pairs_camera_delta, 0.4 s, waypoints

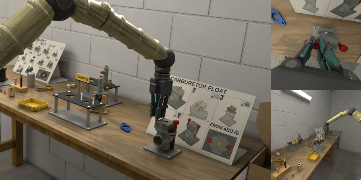R 93 95 1322, -9 96 28, 68 26 -69, 18. Base. Camera 595, 9 -96 -27

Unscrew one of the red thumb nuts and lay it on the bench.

position x=-1 y=+0 z=+0 rotation rx=+2.1 ry=-24.1 rz=-6.9 grip=-9 | base forward=+0 left=+0 turn_left=+0.0
